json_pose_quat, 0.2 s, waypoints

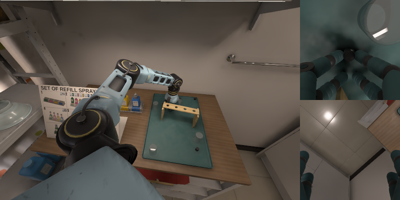R 536 -189 354, 0 0 -100, 0 100 0, 112, tips 19 -66 131, 19 66 131, -19 66 131, -19 -66 131. L 527 432 21, 0 0 -100, 29 -96 0, 13, tips 18 13 132, 19 -16 132, -19 -11 131, -19 11 131. Base. Head 55 43. Camera 102 69 605, 42 60 -68, 82 -58 0
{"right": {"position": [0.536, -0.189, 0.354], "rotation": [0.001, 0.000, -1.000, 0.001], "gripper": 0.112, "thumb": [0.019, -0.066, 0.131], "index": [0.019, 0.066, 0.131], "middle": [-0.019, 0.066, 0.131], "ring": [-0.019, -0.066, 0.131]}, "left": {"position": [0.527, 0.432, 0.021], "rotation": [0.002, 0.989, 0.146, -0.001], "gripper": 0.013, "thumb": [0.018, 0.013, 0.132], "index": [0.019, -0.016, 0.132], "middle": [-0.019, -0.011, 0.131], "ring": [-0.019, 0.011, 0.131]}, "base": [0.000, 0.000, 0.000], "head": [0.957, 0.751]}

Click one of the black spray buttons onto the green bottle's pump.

{"right": {"position": [0.537, -0.189, 0.354], "rotation": [0.001, 0.000, -1.000, 0.000]}, "left": {"position": [0.527, 0.433, 0.021], "thumb": [0.018, 0.014, 0.131], "index": [0.019, -0.016, 0.131], "middle": [-0.019, -0.005, 0.131], "ring": [-0.019, 0.005, 0.131]}}
